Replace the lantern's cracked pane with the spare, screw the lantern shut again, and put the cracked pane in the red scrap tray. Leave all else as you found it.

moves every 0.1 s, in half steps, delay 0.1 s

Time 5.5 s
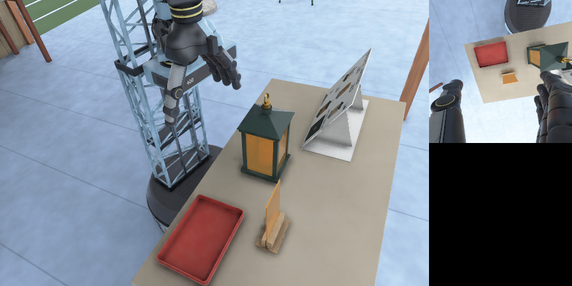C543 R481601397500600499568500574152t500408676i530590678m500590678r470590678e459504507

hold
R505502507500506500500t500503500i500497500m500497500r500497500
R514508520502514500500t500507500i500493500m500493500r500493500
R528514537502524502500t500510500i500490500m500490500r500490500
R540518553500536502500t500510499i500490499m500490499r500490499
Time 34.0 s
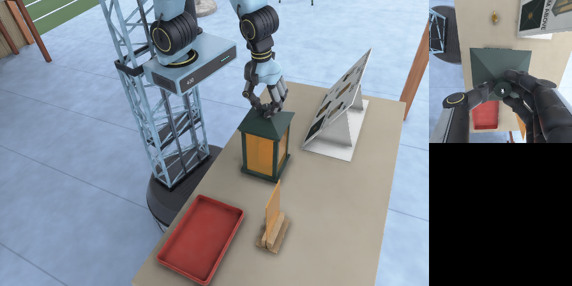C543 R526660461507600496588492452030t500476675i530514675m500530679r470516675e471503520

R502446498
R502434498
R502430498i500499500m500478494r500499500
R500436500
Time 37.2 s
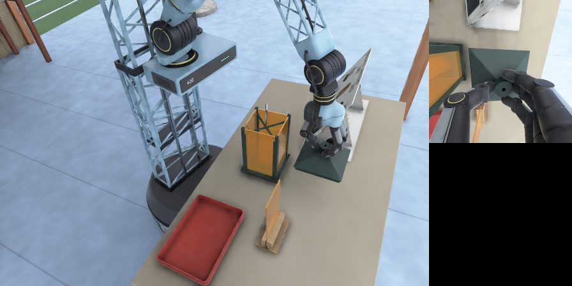C543 R570687434511599494587488453030t500478675i530512675m500531680r470513675e510527492

R500594500
R498580500
R498562502498500498500
R498546502
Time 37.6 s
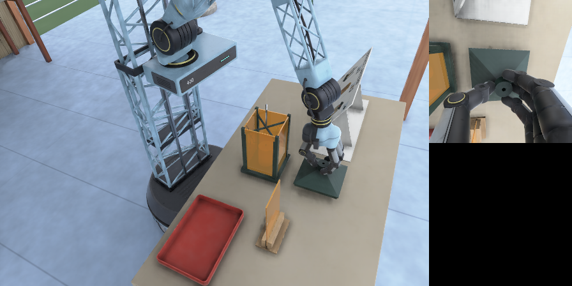C543 R570707434512599494587486453030t500478675i530512675m500531680r470513675e518539482

R496530500
R498518500
R500508500
hold
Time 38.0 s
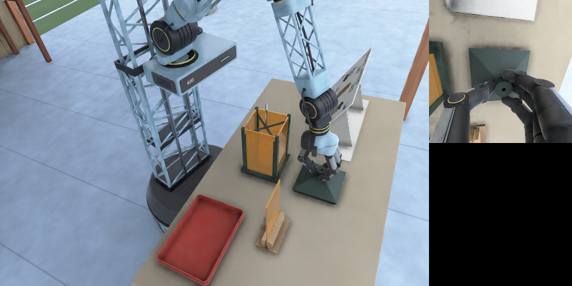C543 R570713434513599494587486453030t500477675i530512675m500531680r470513675e520544478

R500500500
hold
Rt500514496
R500502500t500507498m500487497
Rt500500499m500499500
Rt500499500i500501500m500501500r500501500
hold
Rt500499500i500502500m500501500r500502500
Ri500502500r500502500
Rt500495499i500506500m500504499r500506500
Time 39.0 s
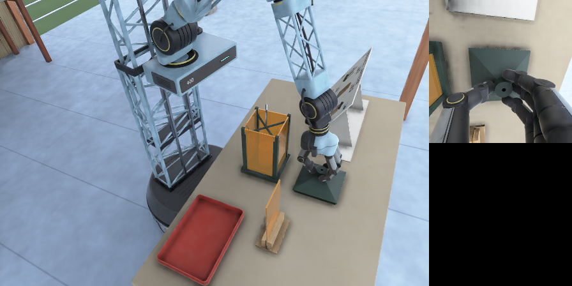C543 R570714434513599493587486453035t500475676i530513675m500533680r470515675e520544478

Rt500490500i500514502m500505499r500513502
Rt500488500i500518502m500506498r500517502
Ri500516502r500515502
Ri500511501m500501499
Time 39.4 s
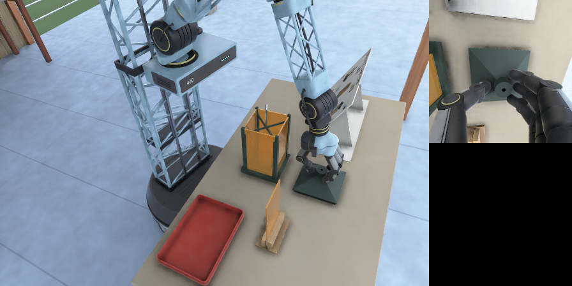C543 R570714434513599493587486453049t500466675i530528677m500538679r470529677e520544478

Rm500499500r500505501
Ri500503501m500498500
Rm500497500
hold
hold
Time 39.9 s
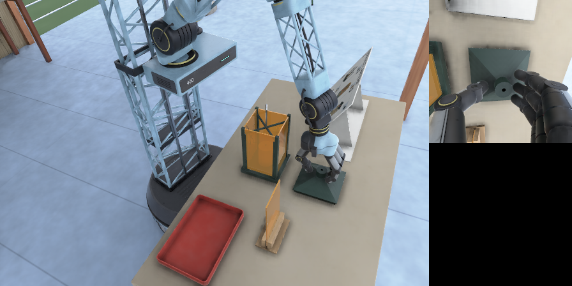C543 R570714434513599493587486453051t500462675i530536678m500537678r470535678e520544478

R500480500
R500458500
R498430502
R496412502
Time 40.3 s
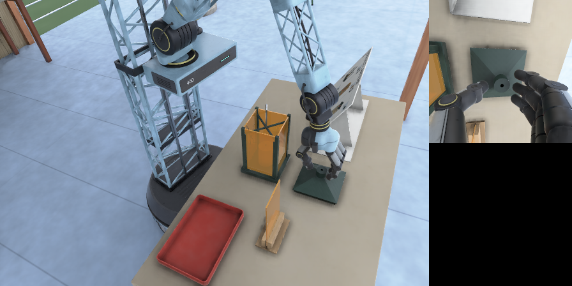C543 R570708434513599493587485453050t500462675i530536678m500536678r470535678e519541480

R494398503
R487392507
R483390510502500502500
R476392515
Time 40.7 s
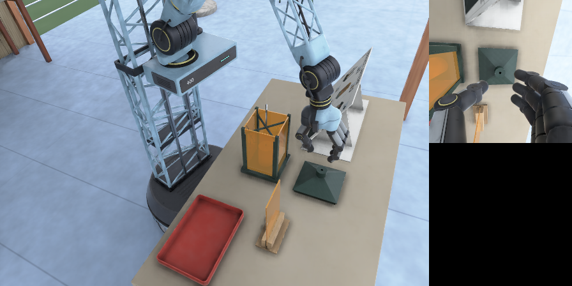C543 R568686435513599493587485453050t500462675i530536678m500536678r470535678e509528489

R468396521
R459400524502500502500
R451406529502500504500
R442412536
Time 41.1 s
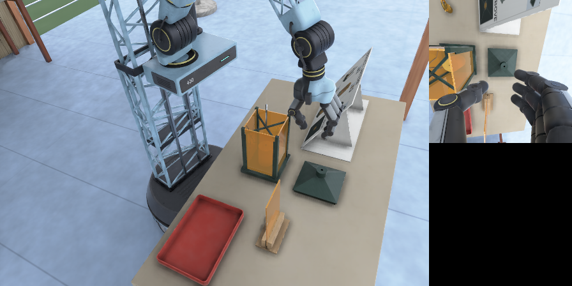C543 R560663440512599494587486453050t500462675i530536678m500536678r470535678e495516501

R433420541
R425430544502500502500
R418444549
R414454553
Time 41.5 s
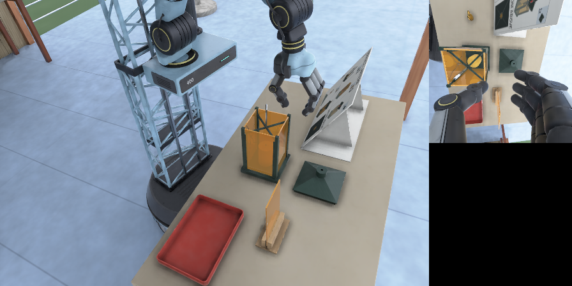C543 R546647448512599493587487453050t500462675i530536678m500536678r470535678e478506515

R409468556
R407480558504500504500
R409496556
R414510553
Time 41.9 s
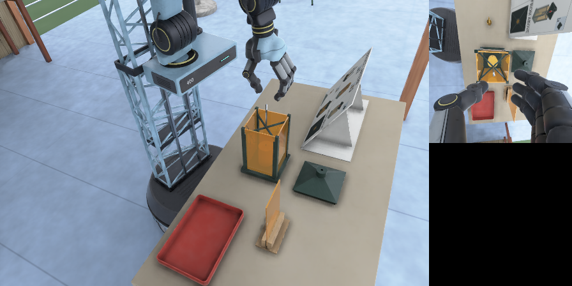C543 R526641460511599494587488453050t500462675i530536678m500536678r470535678e459500529

R427522544
R446530532
R470530519
R487524509
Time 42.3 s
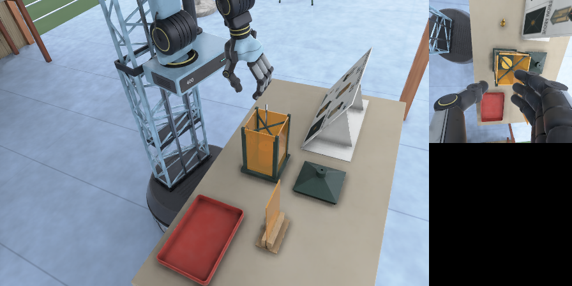C543 R512646468510599495587488453050t500462675i530536678m500536678r470535678e449499537

R496512504
hold
hold
R502518498t500501501i500498500m500498500r500498500
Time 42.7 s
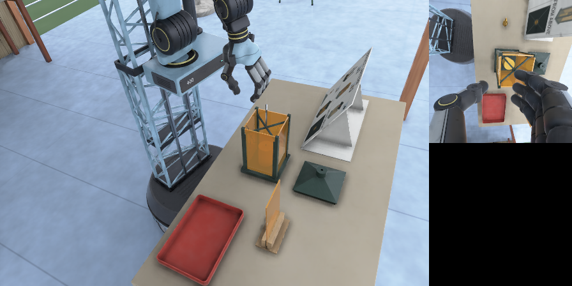C543 R511648469510599495587489453050t500462675i530536678m500536678r470535678e450499536

R504538496t500504501i500494500m500494500r500494500
R509560495t500508500i500491500m500491500r500491500
R509576495t500511500i500489500m500489500r500489500
R509582495t500512500i500489500m500489500r500489500
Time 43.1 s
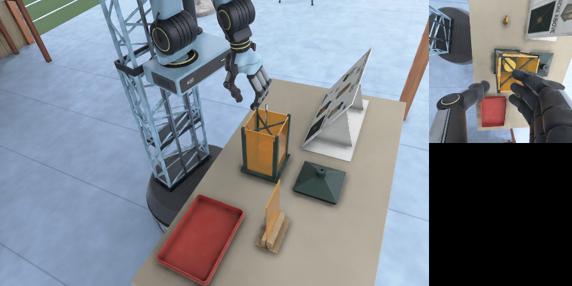C543 R512658469509599495587489453039t500467676i530530678m500529678r470529678e456500531

R507576495t500512500i500493500m500494500r500494500
R502560498t500505500i500494500m500494500r500494500
R502546498i500499500m500501501r500499500
R506534497t500505498i500496499m500498499r500496499
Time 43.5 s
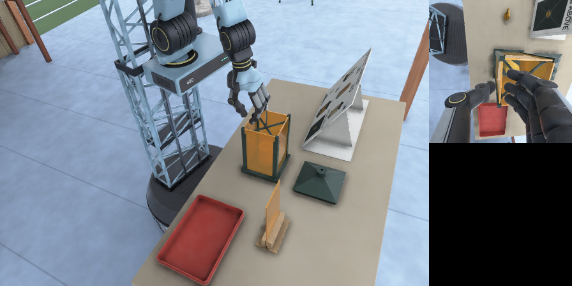C543 R513672468510599495587488453016t500478676i530520678m500517678r470520678e470503519

R504520496t500510496i500494498m500496498r500494498
R502510498t500512496i500493498m500496498r500493498
Rt500508498i500496499
Rt500495502i500502501m500505502r500503501
